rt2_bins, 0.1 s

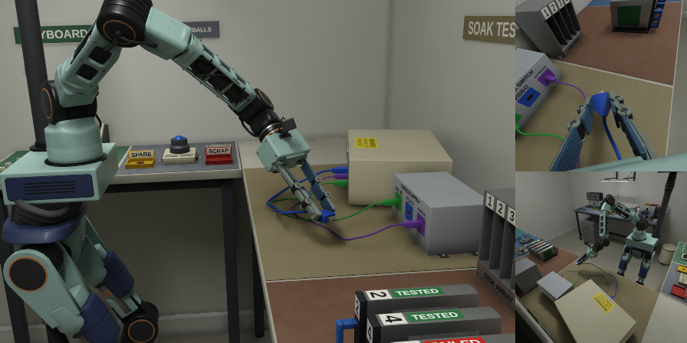R 591 -284 89, 42 -62 -66, -82 -57 1, 31. Camera 387 -1313 481, 7 96 -28, 100 -8 -3

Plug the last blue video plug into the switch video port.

0 138 132 129 129 128 149 253
